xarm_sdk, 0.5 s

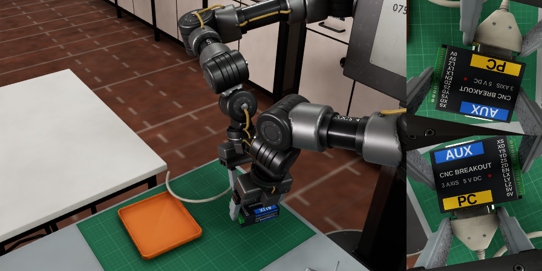R 472 -131 80, 8 35 -93, 98 -22 0, 54. L 500 -76 78, -7 -26 -96, -97 24 0, 94. Base. Camera 984 419 752, -47 -67 -57, -82 58 -1
right.set_servo_cartesian([471.8, -131.1, 79.7, -180.0, -21.1, 77.5])
right.set_gripper_position(416)
left.set_servo_cartesian([500.0, -76.4, 78.4, 179.9, -15.7, -104.0])
left.set_gripper_position(729)
base.move(0.0, 0.0, 0.0)

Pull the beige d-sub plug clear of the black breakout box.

right.set_servo_cartesian([466.0, -149.4, 78.7, -180.2, -20.0, 72.6])
right.set_gripper_position(332)
left.set_servo_cartesian([501.1, -70.4, 78.4, 180.0, -14.9, -104.8])
left.set_gripper_position(641)
